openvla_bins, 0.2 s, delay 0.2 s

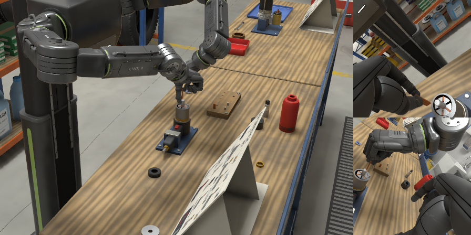R 32 -66 1496, 3 78 62, 66 -48 58, 38, tips 12 4 105, 12 73 105, 5 37 62, -8 34 55, -18 33 50. L 20 -99 1678, -8 86 51, 97 19 -17, 0, tips 13 -33 104, 14 -45 106, 5 -37 56, -8 -34 50, -18 -34 46. Base. Camera 920, 4 -87 -49

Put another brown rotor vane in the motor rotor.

128 128 128 128 128 128 120 128 128 128 128 128 128 128 128 128 128 128 128 128 128 128 128 128 129 128 128 128 0 128 128 128 128 128 128 128 128 128 128 128 128 128 128 128 128 128 128
